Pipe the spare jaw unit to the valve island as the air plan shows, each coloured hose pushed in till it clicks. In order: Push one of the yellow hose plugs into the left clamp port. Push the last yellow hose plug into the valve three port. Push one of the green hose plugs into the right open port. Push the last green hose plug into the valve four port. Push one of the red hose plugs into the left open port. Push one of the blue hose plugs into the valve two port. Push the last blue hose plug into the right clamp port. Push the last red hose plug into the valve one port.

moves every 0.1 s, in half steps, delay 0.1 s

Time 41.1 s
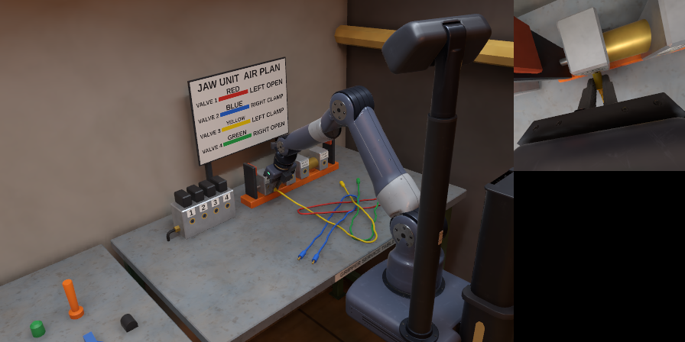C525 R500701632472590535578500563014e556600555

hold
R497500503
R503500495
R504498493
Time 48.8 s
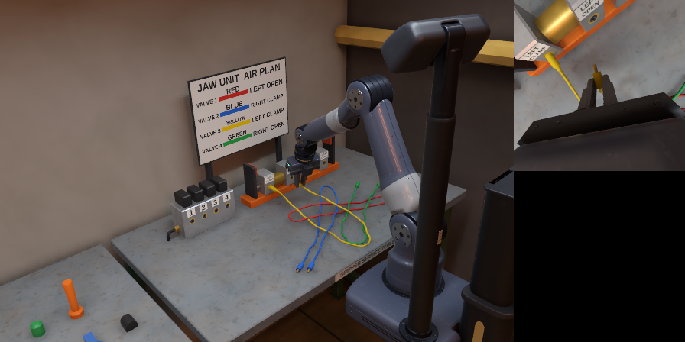C525 R522695623488594531593500537014e566591546

R410496436498488499500
R410498436498488501500
R410500436499488502500
R410498436499488502500
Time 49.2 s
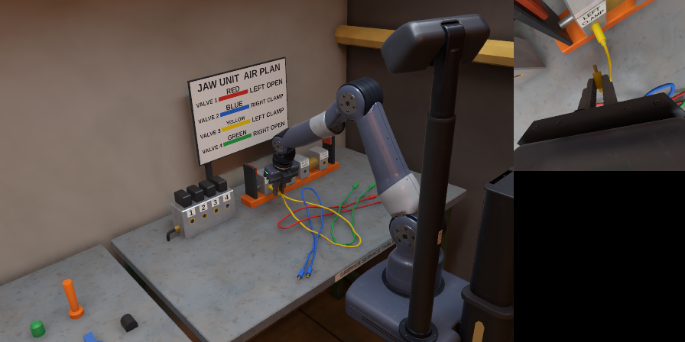C525 R499694608485594529588500547014e556592540

R410498436500488500500
R411496437500488500500
R410498436499488502500
R409498438499488502500
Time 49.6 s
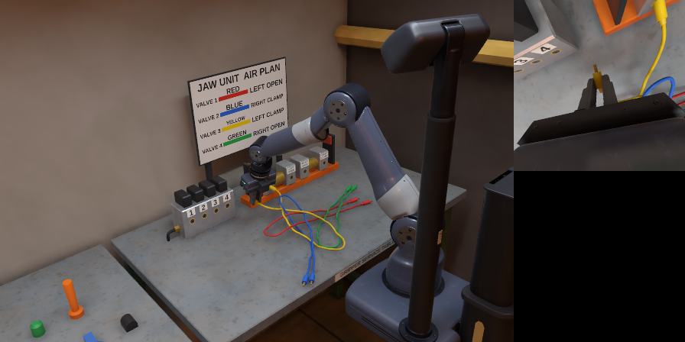C525 R481694596483594528584499554014e549594537

R414502442498490501500
R423506454498490501500
R442518478499492502500
R459528499
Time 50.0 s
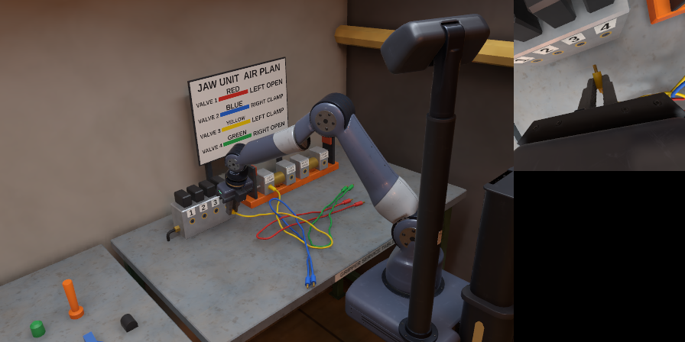C525 R460696583480595526579500561014e537601533

R477526508500498500500
R489518509500498500500
R498508508
R501502502
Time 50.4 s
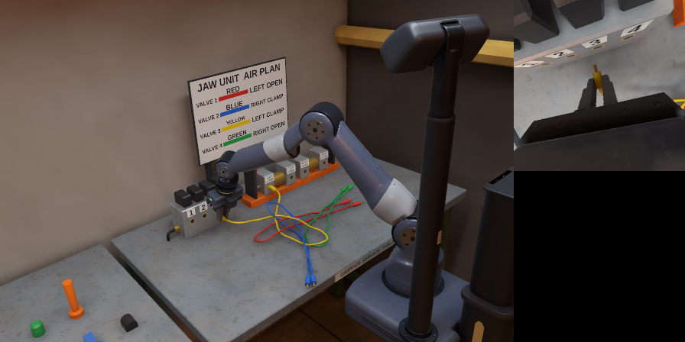C525 R455701584480595525578500563014e534605535

hold
hold
R504496507
R504494516
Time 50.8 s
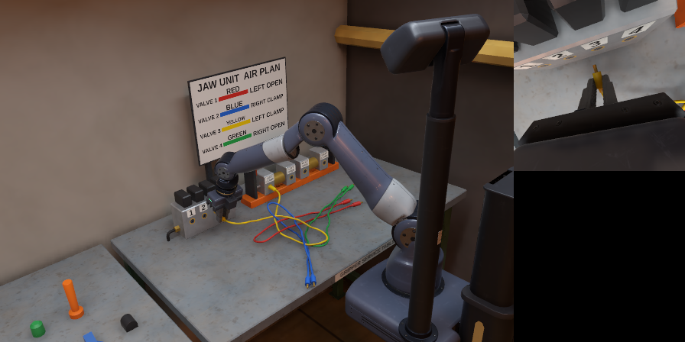C525 R455701585480595525578500563014e533605535

R505496520
R505496520
R500496515
R497498510
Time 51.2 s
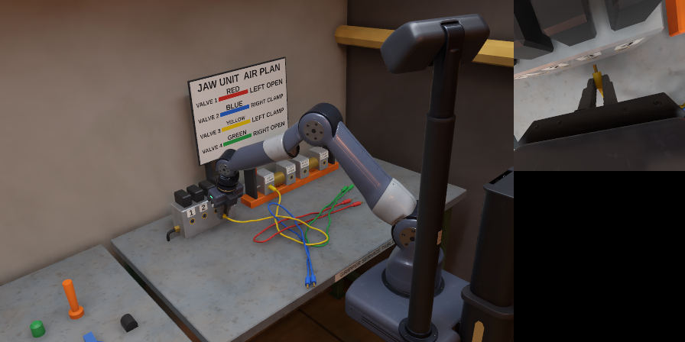C525 R456701589479595525578500563014e534606537

R495500509
R495498509
R495496509
R495496509
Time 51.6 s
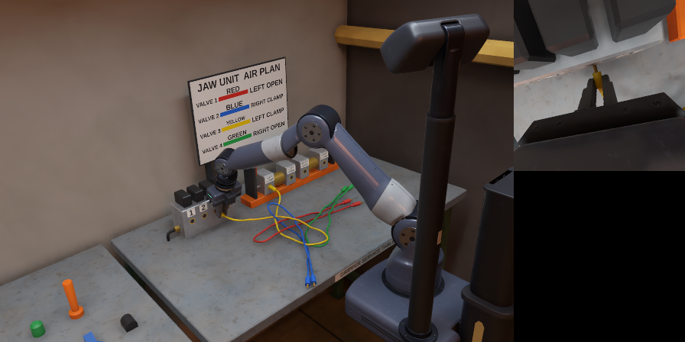C525 R454701591480595525578500563014e533608539

R497498505
hold
hold
R494498509
R490498516
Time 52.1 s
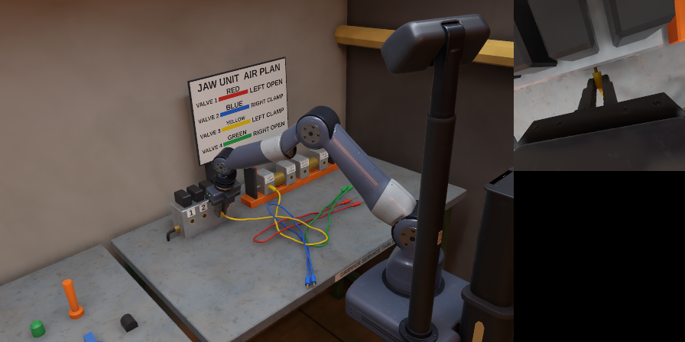C525 R454701592480595525578500563014e532608539

R488498515
R487498517
R487498517
R491498512
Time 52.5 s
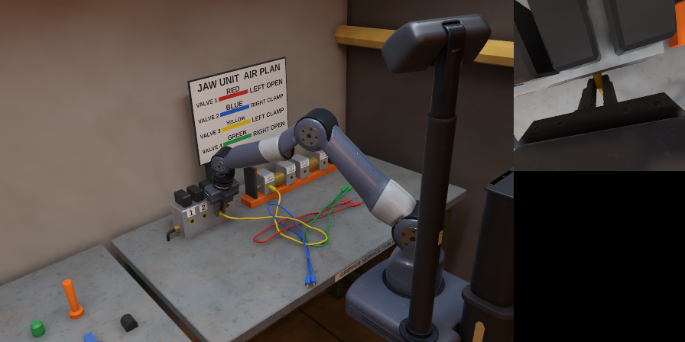C525 R453701593481595524578500562014e531611540

R497498503
R505498495
R506498493
R506498493
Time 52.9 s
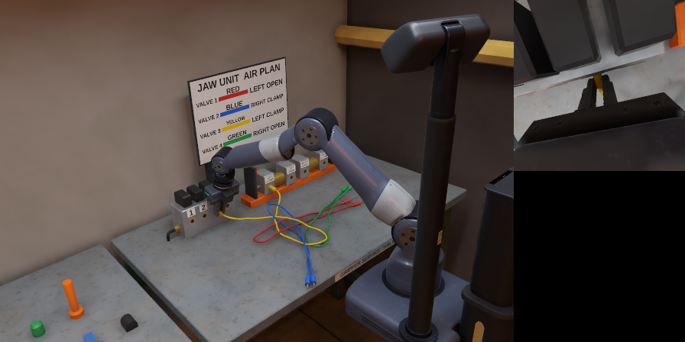C525 R453701593480595525578500563014e531610540

hold
hold
R505498497500500500518
hold
R503498497
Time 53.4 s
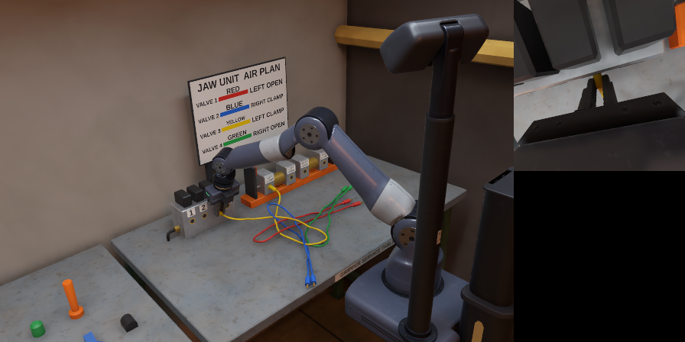C525 R453701593479594526578500563014e532609540

hold
R502498501
hold
hold
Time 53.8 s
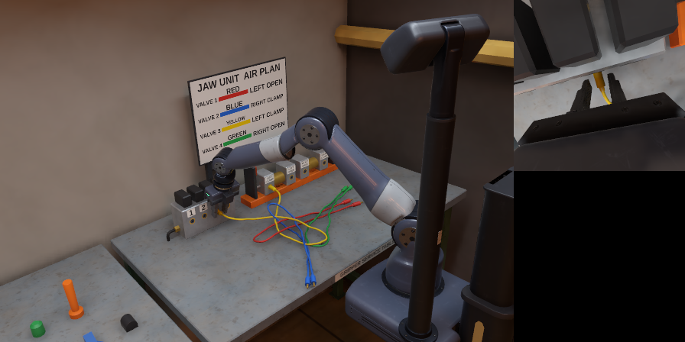C525 R453701593479594526578500563032e532609540

hold
R505488497
R510476492500502500500
R522462481500508500500
R538456473500512500500
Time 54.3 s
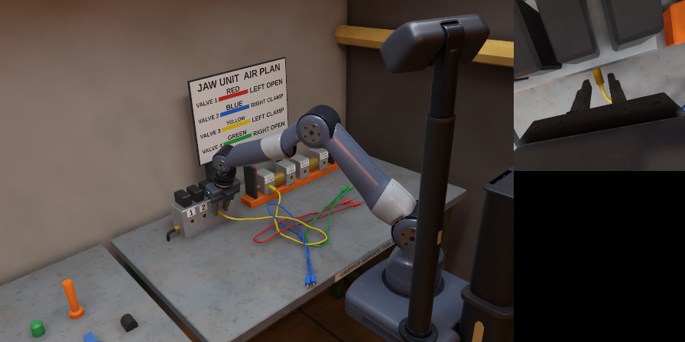C525 R454698592480594526579500561032e533608539

R559462483500520500500
R576478502500526500500
R588492526500528500500
R594500542500528500500
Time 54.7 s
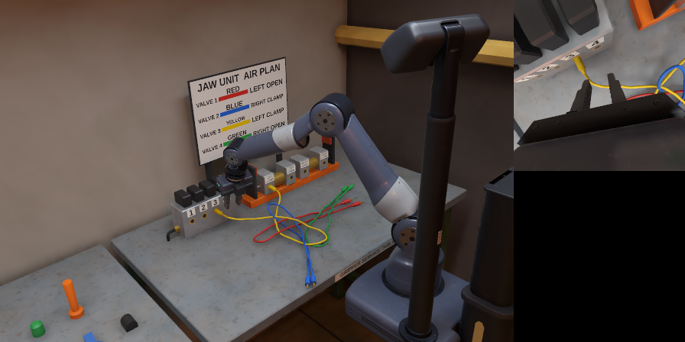C525 R467691590484594529588500548032e541599535

R595504548498528499500
R597502549500528500500
R597502549501528498500
R595502548501528498500
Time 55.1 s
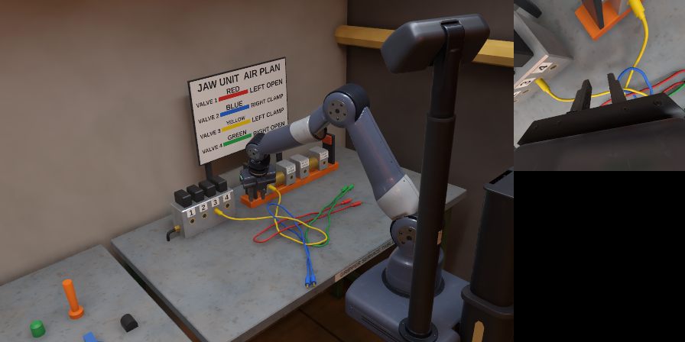C525 R490692602491594532597500526032e552593538

R594504550500530500500
R595502548500528500500
R595502548500528500500
R593502548500528500500
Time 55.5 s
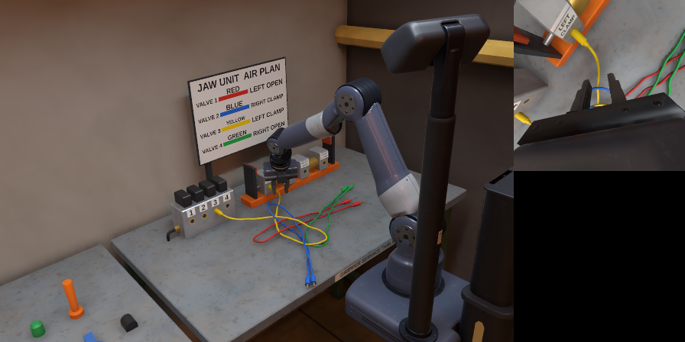C525 R508693612497595533600500507032e558591540

R593502548501528498500
R595504546501528498500
R595504548500528500500
R593502548502528501500
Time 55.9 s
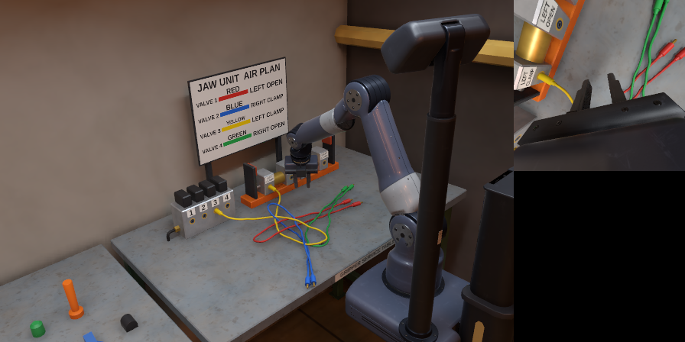C525 R529694622504595532599500486032e564591544

R593502548501528498500
R593504546501528498500
R593508546500530500500
R591512545500528500500
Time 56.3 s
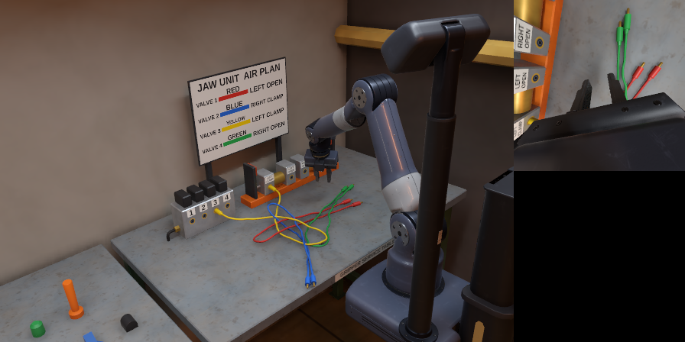C525 R552695634512595530593500462032e572592552

R584520543501526498500
R571526536502524499500
R551522524502518501500
R535516516500512500500
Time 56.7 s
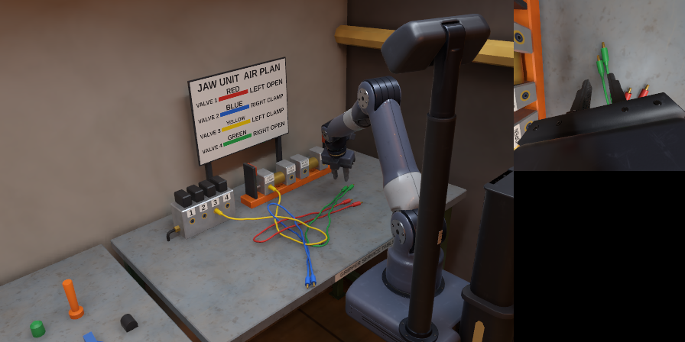C525 R567700642517595528584501447032e576596559

R517506507
hold
hold
hold
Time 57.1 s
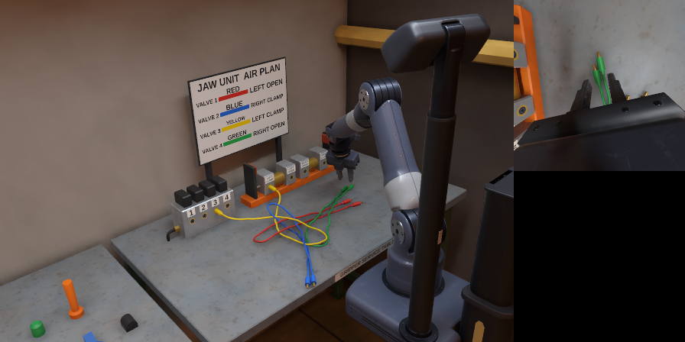C525 R570701643518595527583500445032e577597560

hold
hold
R499500498
hold
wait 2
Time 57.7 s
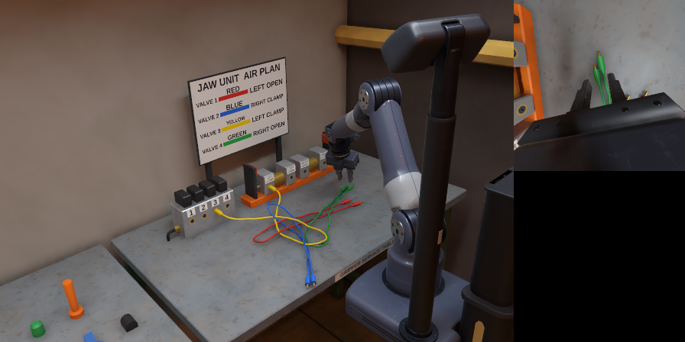C525 R569702643518594527583500445032e577597560

R499516504500502500487
R496532507500504500500
R495534509500504500500
R497528505502504501500
R499524502
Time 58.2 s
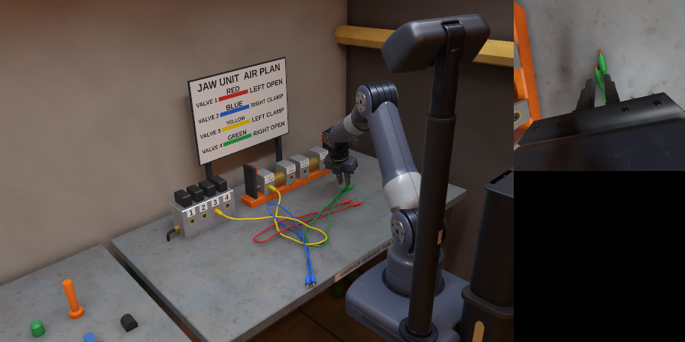C525 R568708645519594527582500442019e575601564

R500522500
R495512503500500500500
R490504506
R490500508
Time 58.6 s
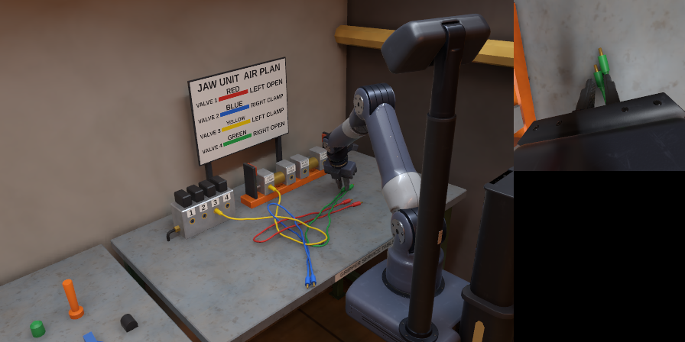C525 R568712645519594527581500442019e574603566

R492502506
R495506503
R498508499
R501506498
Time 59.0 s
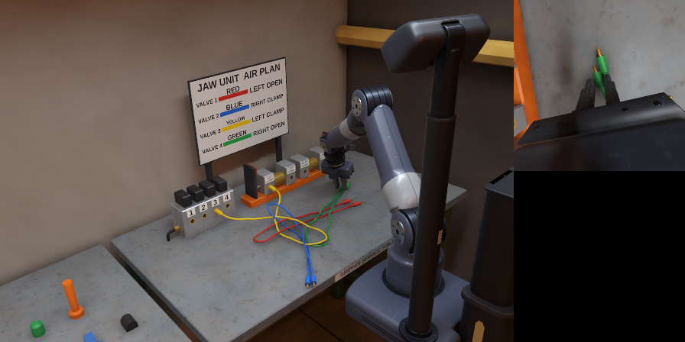C525 R566712647519594527581500442019e573604567

hold
hold
R501508498
R501512498500500500481
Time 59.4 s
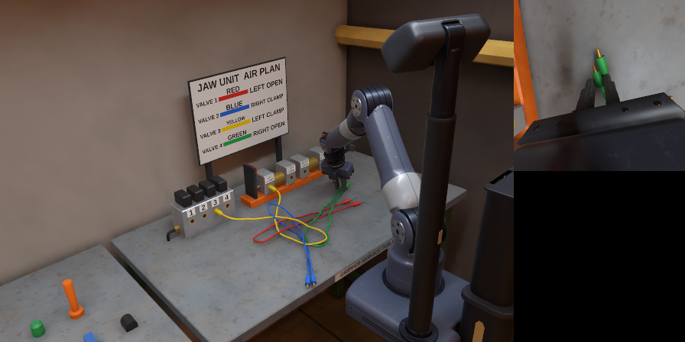C525 R566713647519594527581500442019e573604567

hold
hold
hold
hold
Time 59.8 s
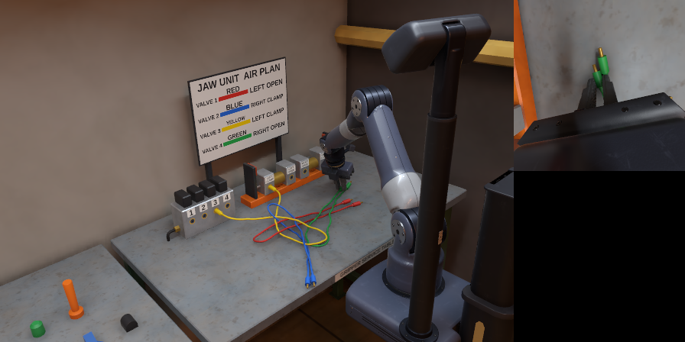C525 R566713646520594527582500442014e573604567

hold
R500500500
R498488501
R490486508
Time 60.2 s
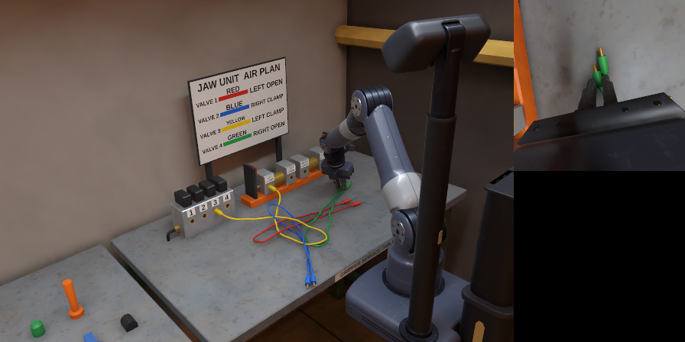C525 R566712646520594527582500442014e573604567

R482490512
R485502510
R492512506
R498510499
